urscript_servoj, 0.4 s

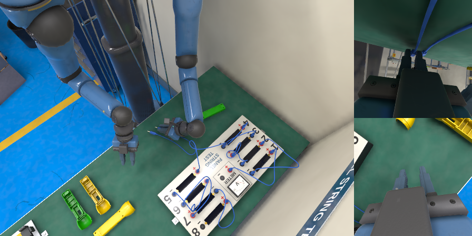R joints -19 -31 129 -26 -77 53, 340 -229 91, 46 -30 -83, -54 -84 0, 30. L joints -24 -1 87 43 -108 66, 257 -23 28, -60 -44 -66, 59 -80 0, 12. Torso joints 737. Base. Camera 657 -171 1011, -38 22 -90, 51 86 -1
servoj([-0.3272, -0.5391, 2.2443, -0.4574, -1.3385, 0.9252]) # right
rq_move(174) # right
servoj([-0.4232, -0.0254, 1.5180, 0.7559, -1.8911, 1.1572]) # left
rq_move(221) # left
set_torso([0.737])
set_base([0.000, 0.000, 0.0000])

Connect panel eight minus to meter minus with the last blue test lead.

servoj([-0.3269, -0.5404, 2.2449, -0.4574, -1.3375, 0.9253]) # right
servoj([-0.3960, 0.0386, 1.6490, 0.8438, -1.9059, 1.4112]) # left
rq_move(254) # left
set_base([0.000, 0.000, -0.0003])
